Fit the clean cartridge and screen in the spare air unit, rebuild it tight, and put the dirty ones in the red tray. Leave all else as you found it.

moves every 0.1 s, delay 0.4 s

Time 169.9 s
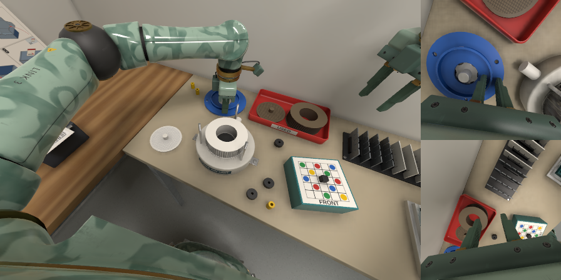C556 R594564321500600500526500403042e617512252 L511600350500600500492500400019e444537325 E517556

hold
hold
hold
hold
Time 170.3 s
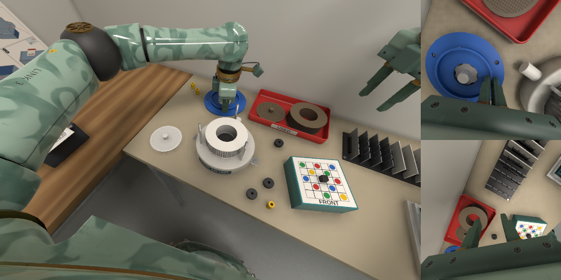C556 R594564321500600500526500403042e617512252 L511600350500600500492500400004e444537325 E517556

L500484500
L500468499
L500454497
L500449493
L500448486
L499453477
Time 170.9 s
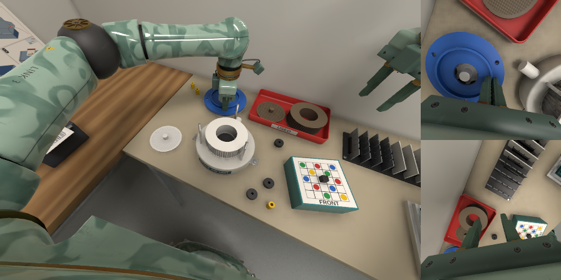C556 R594564321500600500526500403042e617512252 L511596350500600500492500400003e444536325 E517556

L498462465500499500500
L497470456
L497482450499499500500
L498491447499499500500
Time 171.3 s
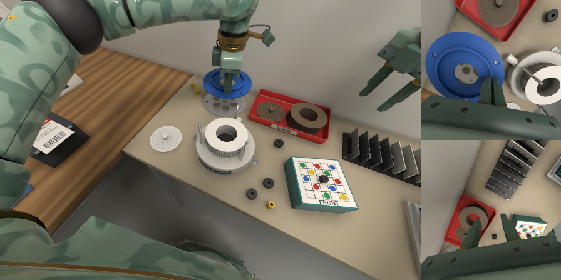C556 R594564321500600500526500403042e617512252 L511576347500600500492500400003e443524324 E517556

L497496446
L497498444499499500500
L497499447499498500500
L497500452
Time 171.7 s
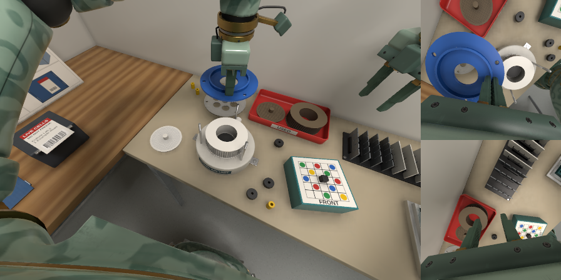C556 R594564321500600500526500403042e617512252 L510565328500600501493501400003e439513322 E517556

L498506465
L499511479
L500509491
hold
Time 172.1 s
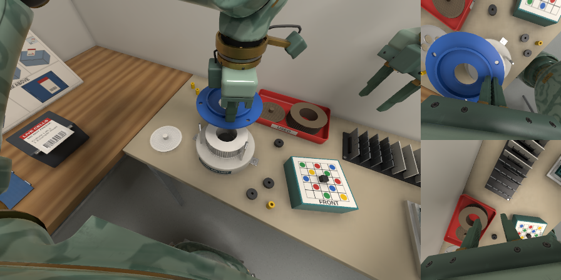C556 R594564321500600500526500403042e617512252 L509565309500600500495500400003e438507320 E517556

hold
hold
L500500499
L500503499501499500500
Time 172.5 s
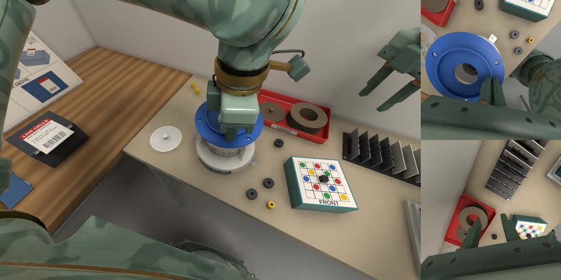C556 R594564321500600500526500403042e617512252 L508568299500600500495500400003e440506319 E517556

L500505499
L500505500
L499505500
L499505500
L500505499
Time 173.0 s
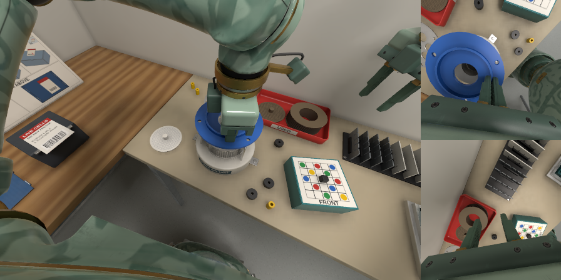C556 R594564321500600500526500403042e617512252 L509569298500600500496500400003e440506319 E517556

L500505499
L500505499
L500505500
L500504500
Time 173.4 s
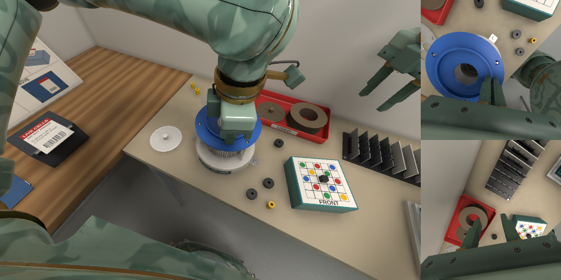C556 R594564321500600500526500403042e617512252 L508571299500600500496500400003e440508320 E517556

L499504499
L499505499
L500505500
L500505500
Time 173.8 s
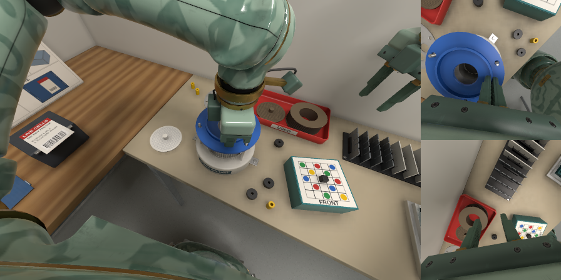C556 R594564321500600500526500403042e617512252 L509574299500600500496500400003e441509321 E517556

L500505500
L500505500
L500505500
L500505500
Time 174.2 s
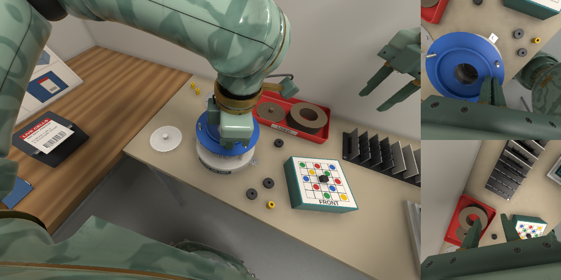C556 R594564321500600500526500403042e617512252 L509576299500600500496500400003e441511321 E517556

L500505500
L500505500
L500505500
L500503500
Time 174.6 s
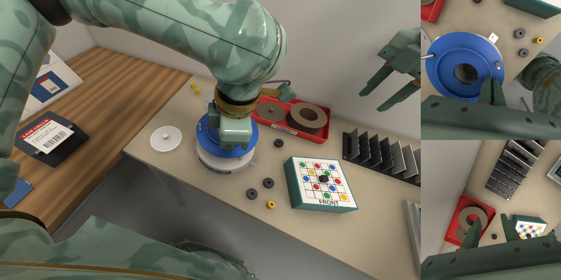C556 R594564321500600500526500403042e617512252 L509579299500600500496500400003e441512322 E517556

hold
hold
L500499500
hold
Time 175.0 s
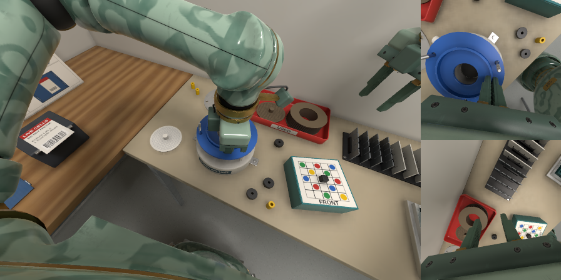C556 R594564321500600500526500403042e617512252 L509581299500600500496500400003e442514322 E517556

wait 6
L500500500500500500517
hold
hold
hold
L499498499
L498486499
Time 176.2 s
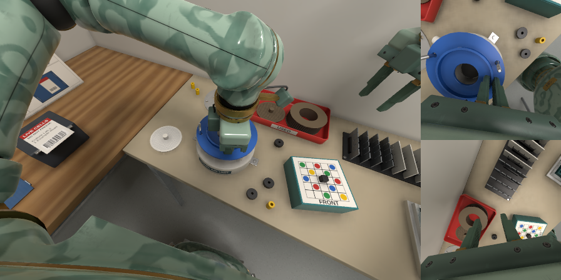C556 R594564321500600500526500403042e617512252 L509581299500600500496500400008e442514322 E517556

L497471500
L487463505
L475464512500500500510
L462480519
L454498523
